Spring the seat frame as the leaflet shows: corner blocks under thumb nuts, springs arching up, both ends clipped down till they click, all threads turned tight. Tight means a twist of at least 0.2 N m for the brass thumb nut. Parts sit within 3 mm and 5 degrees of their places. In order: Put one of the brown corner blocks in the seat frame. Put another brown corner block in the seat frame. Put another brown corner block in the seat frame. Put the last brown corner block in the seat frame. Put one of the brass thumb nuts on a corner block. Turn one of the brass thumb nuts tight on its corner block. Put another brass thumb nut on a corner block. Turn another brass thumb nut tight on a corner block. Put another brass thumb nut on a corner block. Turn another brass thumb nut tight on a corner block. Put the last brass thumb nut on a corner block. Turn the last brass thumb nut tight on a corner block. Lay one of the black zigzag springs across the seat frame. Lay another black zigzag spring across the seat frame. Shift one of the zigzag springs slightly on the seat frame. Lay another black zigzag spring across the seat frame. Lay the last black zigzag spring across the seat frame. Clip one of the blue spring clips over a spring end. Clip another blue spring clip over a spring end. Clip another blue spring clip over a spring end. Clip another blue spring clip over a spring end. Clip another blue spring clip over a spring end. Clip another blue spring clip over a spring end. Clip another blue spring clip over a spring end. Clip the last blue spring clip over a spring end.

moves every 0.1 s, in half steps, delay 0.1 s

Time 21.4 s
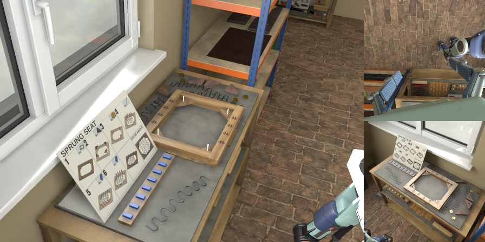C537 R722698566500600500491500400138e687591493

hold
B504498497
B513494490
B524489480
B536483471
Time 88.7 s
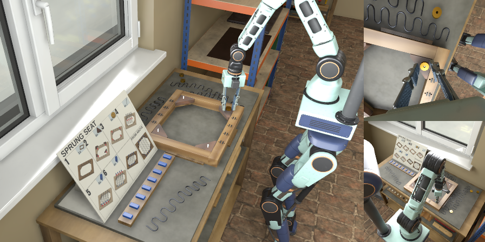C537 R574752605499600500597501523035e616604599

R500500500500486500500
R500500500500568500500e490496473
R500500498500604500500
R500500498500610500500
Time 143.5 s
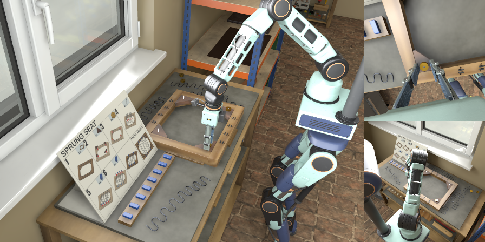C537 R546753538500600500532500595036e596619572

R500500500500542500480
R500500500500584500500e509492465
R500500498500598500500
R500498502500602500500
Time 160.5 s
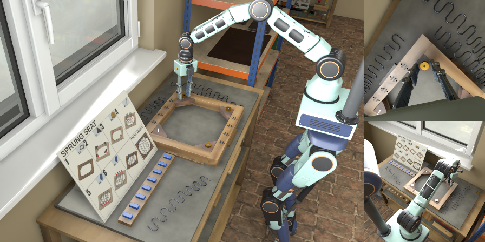C537 R520752627500600500582500557038e592634610

hold
hold
R500500500500544500483
R500500500500586500500
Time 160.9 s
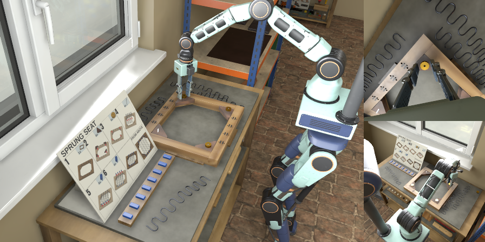C537 R520752627500600500584500554038e593634610

R500500500500600500500
R500500500500600500500e488498466
R498500500500602500500
R498500500500602500493
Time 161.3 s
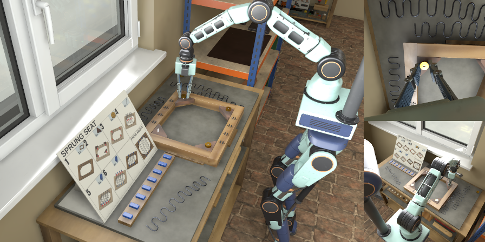C537 R521752627500600500598500481026e591633604

R498500500502602500500
R500500500502602500500
R500500500500602500500
R500500500500600500500
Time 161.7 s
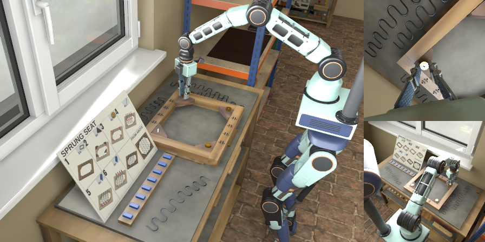C537 R520752627500600500557500418024e588633598

R500500498500602500500
R500500498500602500500
R500500498500602500500e490508466
R500500498500602500500
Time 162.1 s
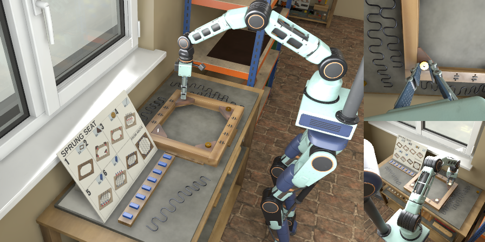C537 R520752627500600500483500401024e586635593

R501500496500602500500
R499500496500600500500
R499500496500602500500
R499500496500602500500
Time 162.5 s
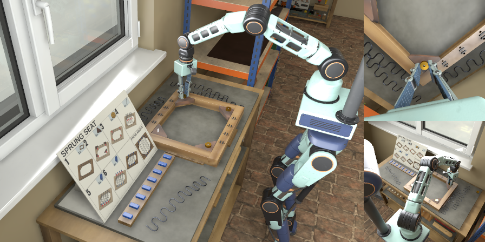C537 R521752628500600500418500442024e584637587

R499500496500600500500
R499500496500602500500e493514469
R497500495500602500500
R497500495500600500500
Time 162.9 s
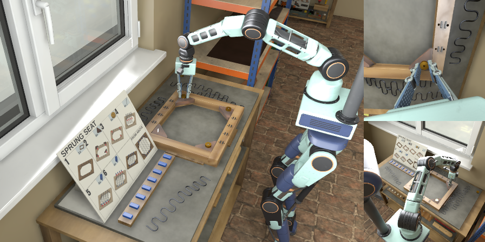C537 R521752628501600500401501517024e583640581

R497500495500602500500
R497500495500602500500
R497500495500600502500e494518474
R497500495500594502500
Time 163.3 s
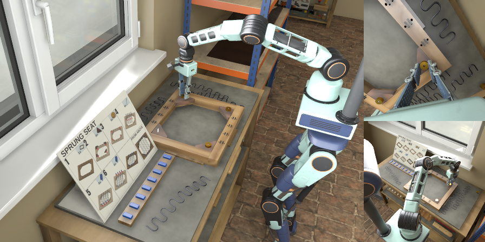C537 R521752628500600500449500586024e581644576

R495500495500560500500
hold
hold
hold
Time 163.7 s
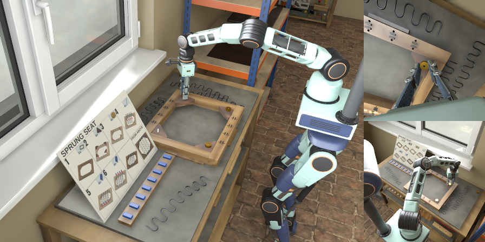C537 R521752628501600500474500597024e580646574

R500500500500500500500
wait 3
R497500497500452500511
R497500495500406502500
R499500498500390500500
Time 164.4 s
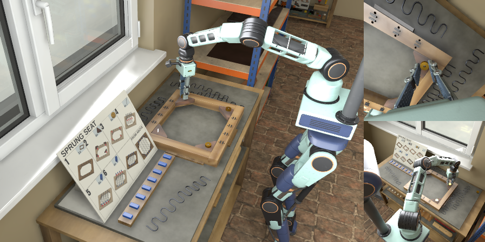C537 R520752627501600500451500587031e580645575

R501500502502390500500
R500500502500392500500e508484518
R502500500500390500500
R500500500500388500500
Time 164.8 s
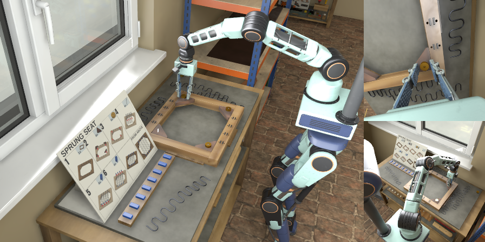C537 R520752627500600500401500512035e583640580

R500498500500392498500
R500500500500392500500
R500500500500390500500e508488525
R502500500500390498500
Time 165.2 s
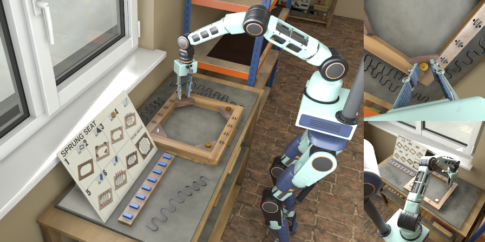C537 R520752627500600500418500442035e584637585

R500500500500392500500
R500498502498392500500
R501500502500390498500
R500500500500390500500e507494522
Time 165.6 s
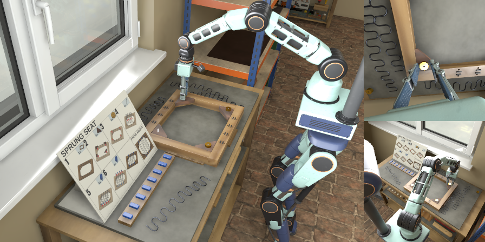C537 R521752627500600500488500401035e586635591

R500500498500390500500
R500500500500392500500
R500500500500392500500
R500500500500392498500
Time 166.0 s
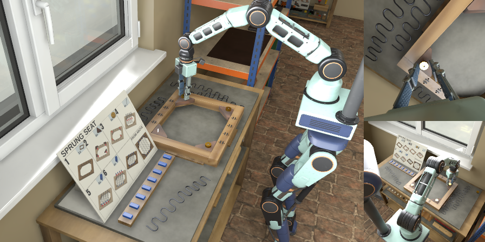C537 R520752627500600500573500431035e589633599

R500500500500390498500
R500502500500390500500
R500500500498390500500
R500500500498392500500
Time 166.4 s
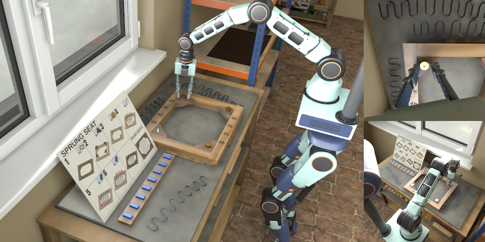C537 R520752627500600500600500509035e591634606

R500500502500408500485
R502500500500484500500
R500500498500566500500e492496475
R499500498500604500500
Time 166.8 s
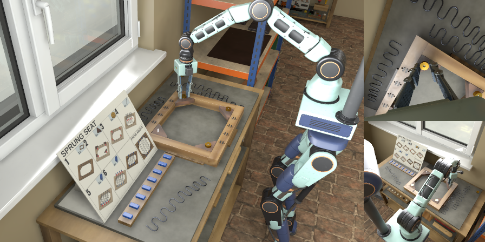C537 R521752627500600500594500533025e592634609

R498500500500610500500
R498500500500610500500
R499500498502612500495
R499500498502612500500
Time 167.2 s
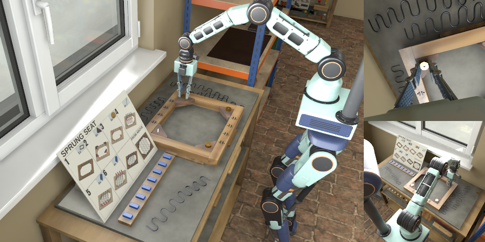C537 R521752627500600500588500453024e590634602

R499500498500610500500e489504464
R499500498500610502500
R499500498500608500500
R499500498500608500500
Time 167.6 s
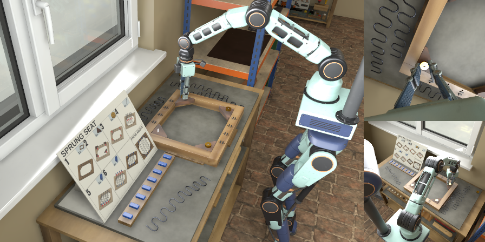C537 R521752627500600500513500401024e587635594

R499500498500610500500
R499500498500608500500
R499500498500608500500
R499500496500610500500e490514465
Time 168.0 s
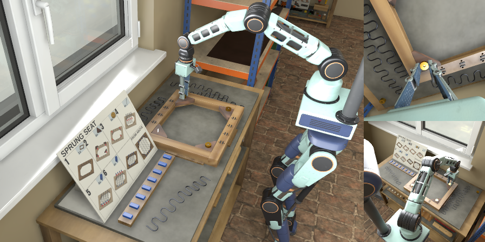C537 R521752627501600500436500423024e585637588

R499500496502610500500
R499500496502610500500
R499500496500610500500
R499500496500610502500
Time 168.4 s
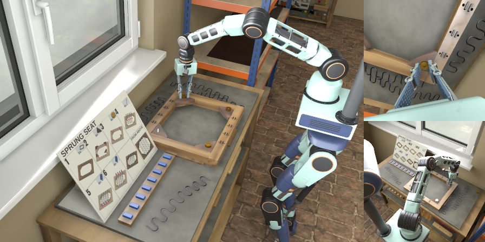C537 R521752628500600501401501487024e583639583

R499500496500610502500
R497500495500608500500
R497500495500608500500e492520475
R497500495500608502500
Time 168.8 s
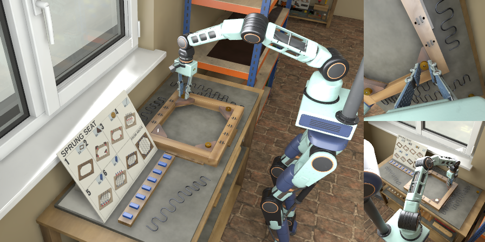C537 R521752628501600501424500564024e582642578

R497500495500602502500
R497500495500564502500
hold
R497500495500502500500
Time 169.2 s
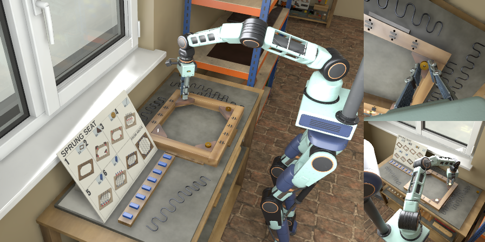C537 R521752628500600501473500596024e580645574

hold
hold
R500500500500500500500
hold
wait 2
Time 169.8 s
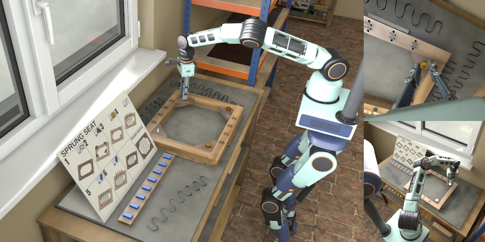C537 R521752628501600501474500596024e580646574

R499500498500452502511
R497500495500404500500
R499500498500390500500
R501500502500392500500
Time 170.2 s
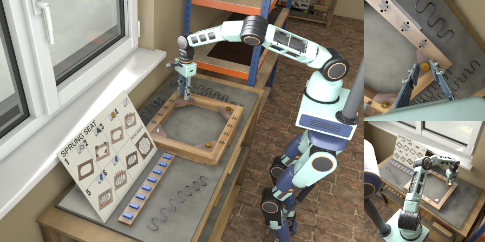C537 R520752627500600501433500574036e581643576

R501500502500392500500e507484522
R500500500500392500500
R500500500500388498500
R502500500500390498500
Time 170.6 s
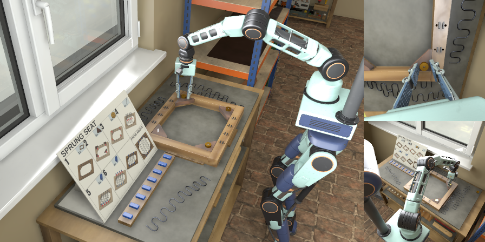C537 R520752627500600500400500501036e583640581

R500500502500390500500
R500500500498390500500e508490525
R502500500500390500500
R500500500500392500500
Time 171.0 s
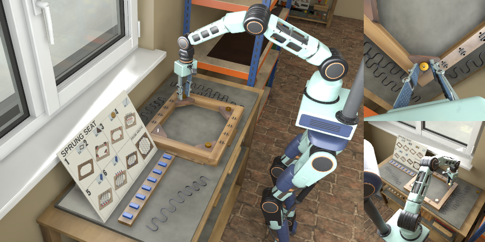C537 R520753627500600500440500420036e585636588

R500498500500390498500
R500500500500390498500
R500500500500390500500
R500500502500390500500
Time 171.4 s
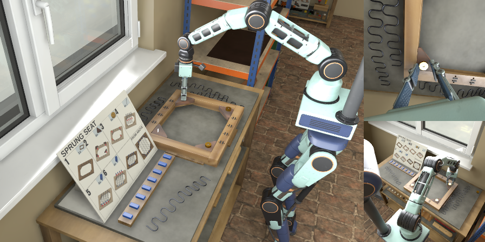C537 R520752627500600501510501400036e587635593

R500500500500392500500
R500500500500390500500e506498524
R502500500500392498500
R500500500500392498500
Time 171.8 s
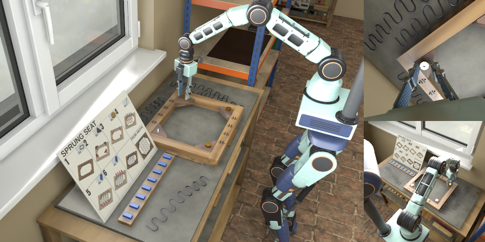C537 R520752627500600501580500440036e589633599

R500500502498390500500
R502500500498390500500
R502502500500390500500
R500500500500406500485
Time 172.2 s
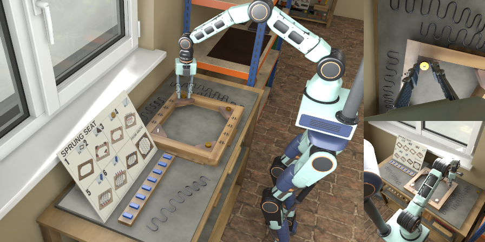C537 R520752627500600500598500520036e591634606

R500500500500486500500
R500500500500566500500
R499500498500604500500
R500500498500610500500
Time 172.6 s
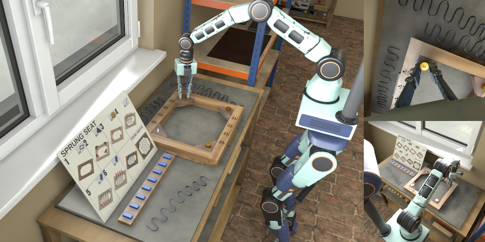C537 R520752627500600500599500513025e592634608

R499500498500608500495e487500462
R499500498500608500500
R499500498500610500500
R499500498500610500500
